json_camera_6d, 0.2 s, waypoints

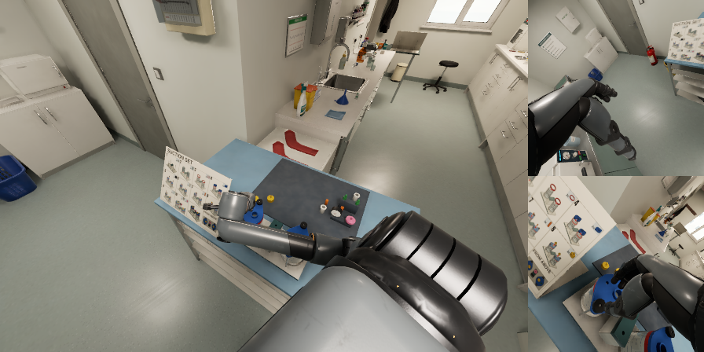R -78 142 735, 0 71 71, 23 -69 69, 38, tips 17 20 124, 26 74 125, 6 74 125, -13 40 66. L -576 248 69, 0 71 71, 62 56 -56, 96, tips 17 13 122, 29 -106 123, 6 -107 125, -18 -107 121. Base. Head -38 45. Camera 826, 0 -71 -71
{"right": {"position": [-0.078, 0.142, 0.735], "rotation": [-0.974, -0.159, 0.160, 0.225, -0.688, 0.689], "gripper": 0.038, "thumb": [0.017, 0.020, 0.124], "index": [0.026, 0.074, 0.125], "middle": [0.006, 0.074, 0.125], "ring": [-0.013, 0.040, 0.066]}, "left": {"position": [-0.576, 0.248, 0.069], "rotation": [0.787, -0.436, 0.436, 0.617, 0.556, -0.557], "gripper": 0.096, "thumb": [0.017, 0.013, 0.122], "index": [0.029, -0.106, 0.123], "middle": [0.006, -0.107, 0.125], "ring": [-0.018, -0.107, 0.121]}, "base": [0.000, 0.000, 0.000], "head": [-0.665, 0.785]}

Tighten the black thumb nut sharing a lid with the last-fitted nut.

{"right": {"position": [-0.070, 0.127, 0.739], "rotation": [-1.000, 0.013, -0.024, -0.026, -0.706, 0.708], "gripper": 0.038, "thumb": [0.017, 0.020, 0.124], "index": [0.026, 0.074, 0.125], "middle": [0.006, 0.074, 0.125], "ring": [-0.013, 0.040, 0.066]}, "left": {"position": [-0.576, 0.248, 0.070], "rotation": [0.787, -0.436, 0.436, 0.617, 0.556, -0.557], "gripper": 0.096, "thumb": [0.017, 0.013, 0.122], "index": [0.029, -0.106, 0.123], "middle": [0.006, -0.107, 0.125], "ring": [-0.018, -0.107, 0.121]}, "base": [0.000, 0.000, -0.001], "head": [-0.663, 0.785]}
